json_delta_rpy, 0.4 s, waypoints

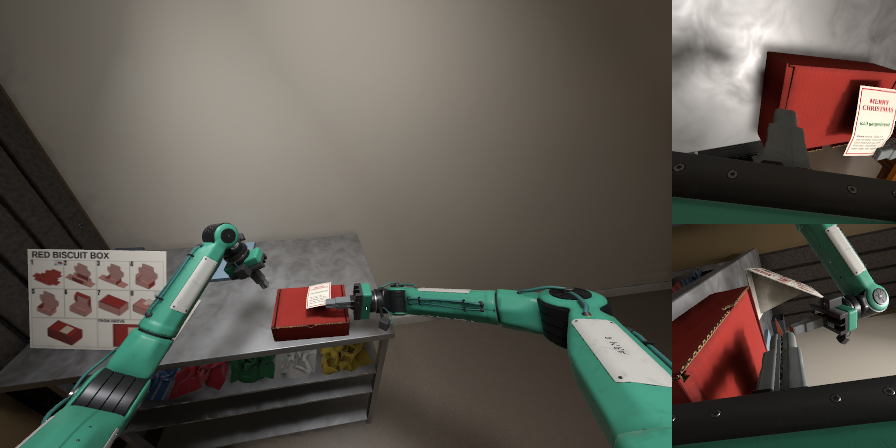R 590 -38 988, 4 100 0, 0 0 100, 0. L 677 164 1001, -1 -41 -91, -2 -91 41, 0. Base. Camera 146 -10 1540, 85 -9 -52, -11 -99 0

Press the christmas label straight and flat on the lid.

{"right": {"position": {"x": 1.7, "y": 4.0, "z": -6.8}, "rotation": {"roll": -0.5, "pitch": -0.4, "yaw": 1.5}}, "left": {"position": {"x": 0.0, "y": 0.0, "z": -0.1}}}
